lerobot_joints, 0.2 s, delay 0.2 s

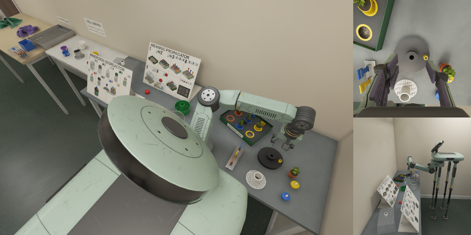R joints -22 109 81 104 77 94 94, 652 -256 936, 13 1 -99, 3 -100 -1, 56. Torso joints 604. Base. Camera 17 -138 1736, 49 39 -78, 57 -82 -5
{"j1.pos": -22.0, "j2.pos": 108.7, "j3.pos": 80.9, "j4.pos": 104.2, "j5.pos": 76.9, "j6.pos": 93.7, "j7.pos": 94.5, "grip.pos": 47, "t1.pos": 604.3, "forward.pos": 0.0, "left.pos": 0.0, "turn_left.pos": 0.0}

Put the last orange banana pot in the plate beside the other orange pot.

{"j1.pos": -6.8, "j2.pos": 108.3, "j3.pos": 84.4, "j4.pos": 93.5, "j5.pos": 72.3, "j6.pos": 94.4, "j7.pos": 81.8, "grip.pos": 47, "t1.pos": 604.3, "forward.pos": 0.0, "left.pos": -0.1, "turn_left.pos": 0.0}
